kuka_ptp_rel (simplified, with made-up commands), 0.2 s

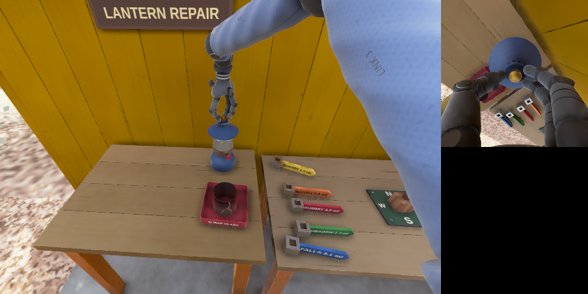R joints 119 -7 -147 63 -42 50 -149, 970 64 316, 0 0 -100, 73 -68 0, 33, tips 0 -29 177, 15 27 178, -15 27 178. Torso joints 733. Camera 144 5 800, 77 7 -63, 8 -100 0

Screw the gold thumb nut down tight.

PTP_REL {A1 -0.14, A2 0.01, A3 0.27, A4 -0.19, A5 -0.52, A6 -0.04, A7 -1.47}
GRIP(33.0)
